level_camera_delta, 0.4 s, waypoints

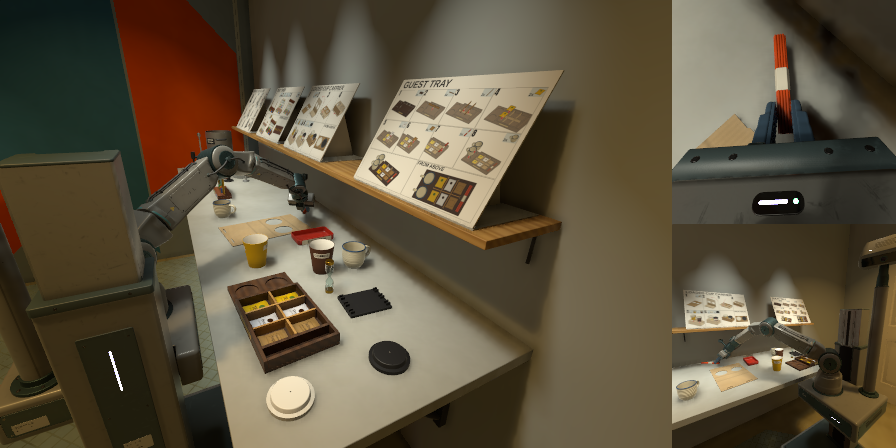R -134 477 1379, 8 71 70, 99 1 -13, 17. Base. Camera 1264, 1 37 93, 100 -2 0

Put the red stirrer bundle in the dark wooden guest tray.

R464464400500483499494 B500500500
